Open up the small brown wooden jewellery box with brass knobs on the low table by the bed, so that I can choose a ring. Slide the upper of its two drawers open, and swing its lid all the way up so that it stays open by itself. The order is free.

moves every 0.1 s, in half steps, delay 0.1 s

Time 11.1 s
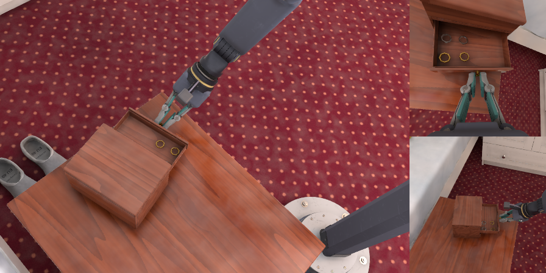C561 R507687358448577464419469550009e563575363

hold
hold
R503504500502500499520
hold
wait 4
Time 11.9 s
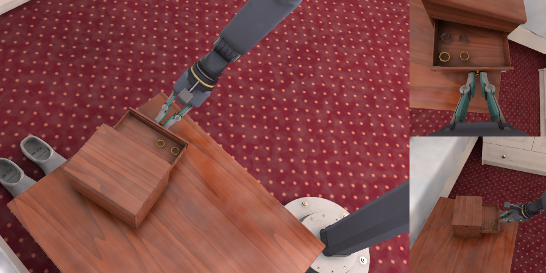C561 R507687359448578464419469550013e563575363

hold
hold
R501494502497500497500
R502482506493500495500
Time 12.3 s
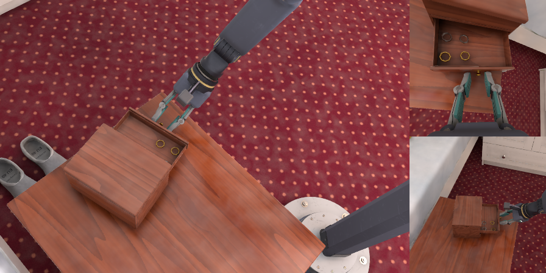C561 R507688358449578464419469550029e563575363

R499466506490500490500
R493450498485498484500
R486452483481498482500
R477466462481498482500
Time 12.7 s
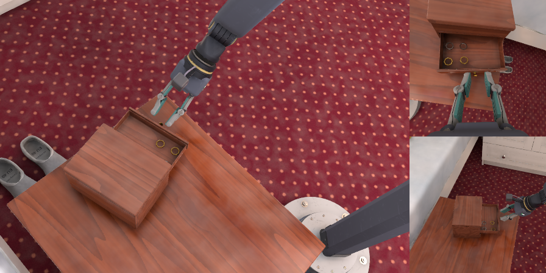C561 R506679359456579457416481552029e559569362

R471486449482498484500
R468504444483500485500
R470514447488500489500
R472514453
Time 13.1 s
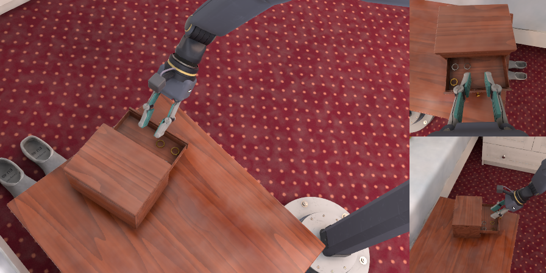C561 R499678346466577446415499552029e555574352

R477512462
R484506474
R490502488
R495500494
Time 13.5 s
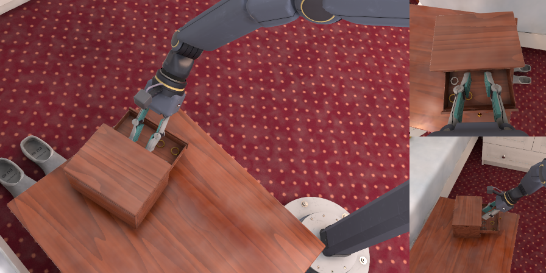C561 R496679340466577446415500552029e554576348

hold
hold
hold
hold
R499490498
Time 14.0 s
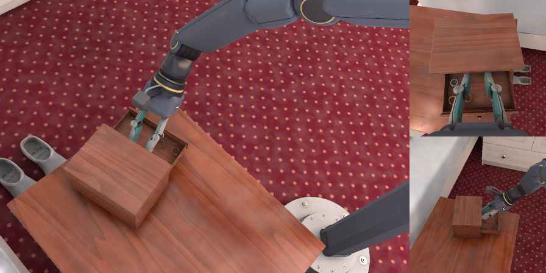C561 R495679340466577446415499552029e554577348

R497480497
R496472495e488464510
R499468496
R498458494499500498500
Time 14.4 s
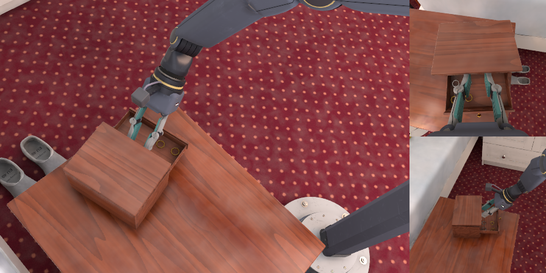C561 R495675339466577446415499552029e552571349

R494450487
R487440477
R481434467
R475436459
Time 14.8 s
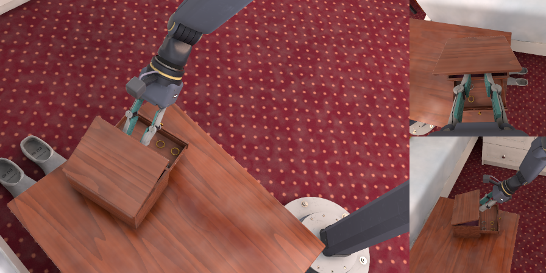C561 R493663336466577446415500553029e548558349

R471442451
R467450447
R465460441
R466472442
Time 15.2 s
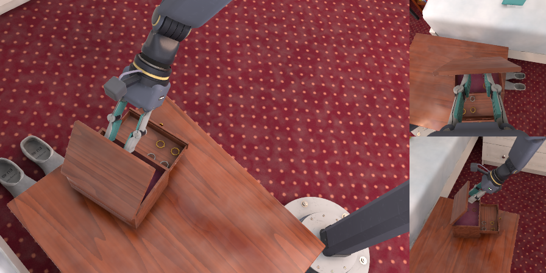C561 R486651325466577445415500552029e544545343

R467482447e492494471
R472490456
R478496464
R484500474
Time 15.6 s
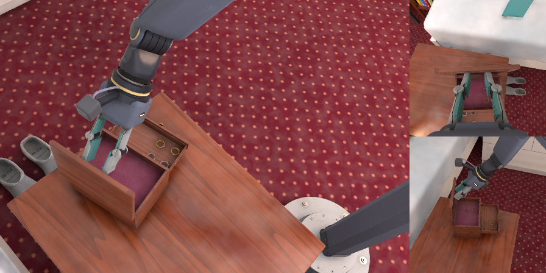C561 R480647314467577445415500552029e542543335

R490502485
R495500491
hold
R499500498
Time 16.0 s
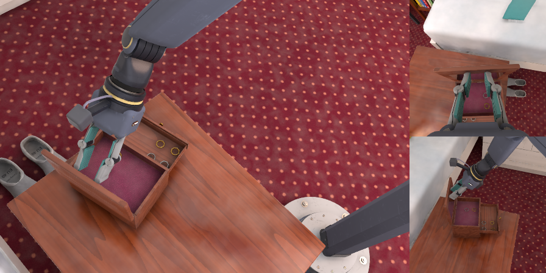C561 R478647311467577445415500552029e541544332

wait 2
R506498511500500500540
R514494524500500500540
R525482544500500500540
R535470556500500500540
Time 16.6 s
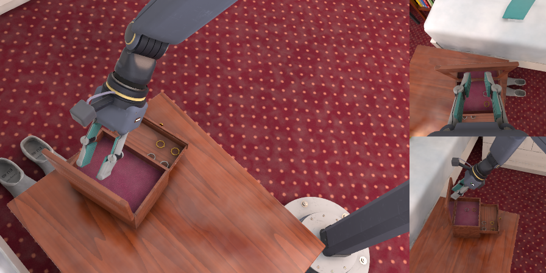C561 R479647313467577445415500552030e542543334

R539456564500500500540
R537448562500500500540
R532446556500498500540
R528450547500498500536
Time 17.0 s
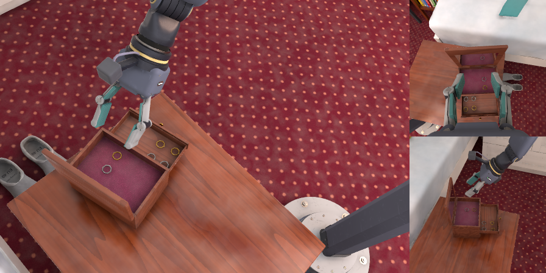C561 R487637327466577445415500553061e545531342

R521462532e516464520
R512476518
R505488509
hold
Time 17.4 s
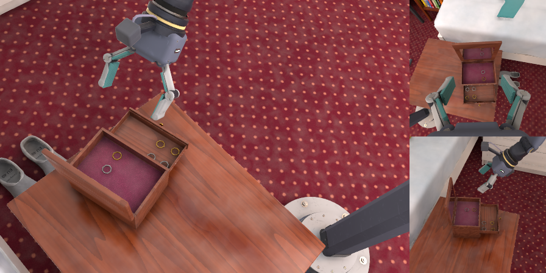C561 R492629334466576445415499552095e548523347

hold
hold
hold
hold
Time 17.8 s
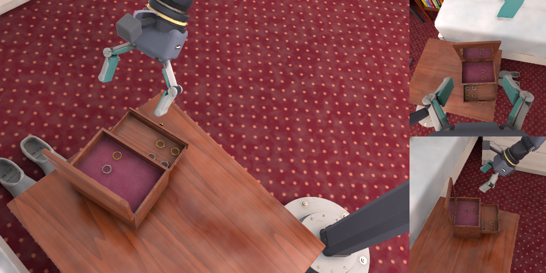C561 R492628335466577445415500552096e548523347

hold
hold
hold
hold
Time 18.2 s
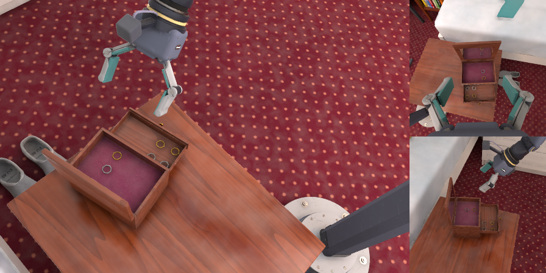C561 R492628335466577445415500552096e548523347

done
